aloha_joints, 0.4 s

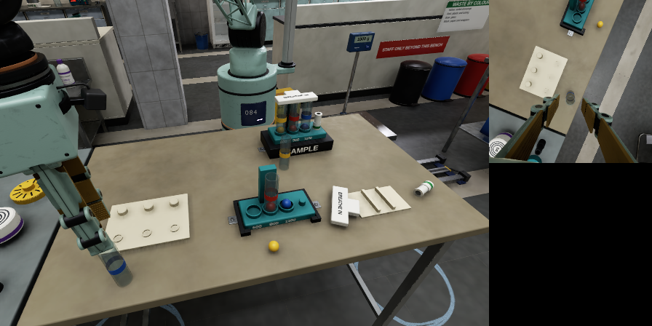R joints 28 53 59 1 70 -132, 910 -460 1033, -1 2 -100, 97 25 -1, 60. Torso joints 112. Base. Camera 1230 -269 1369, -77 15 -61, 21 98 -2
[0.484, 0.917, 1.025, 0.011, 1.217, -2.311, 0.34, 0.112, 0.000, 0.000, 0.000]

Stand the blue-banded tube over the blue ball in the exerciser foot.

[0.485, 0.923, 1.031, -0.003, 1.189, -2.315, 0.34, 0.112, 0.000, 0.000, 0.000]
